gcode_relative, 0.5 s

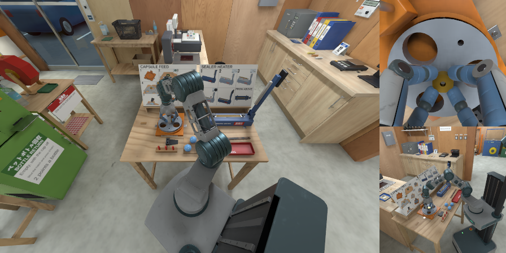R 493 -300 69, 0 0 -100, -75 67 0, 27, tips 0 -23 157, 24 0 157, 0 23 157, -23 0 157. Base. Head -52 50. Camera -12 102 746, 40 -50 -77, -78 -62 0

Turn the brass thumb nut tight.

G91 G1 X0.1 Y-0.1 Z-0.4 A0.0 B-0.1 C-57.6 S11.6
M100 (thumb) 0.0 2.8 -1.9
M100 (index) -5.7 0.0 -3.7
M100 (middle) 0.0 -5.4 -3.9
M100 (ring) 4.8 0.0 -3.5
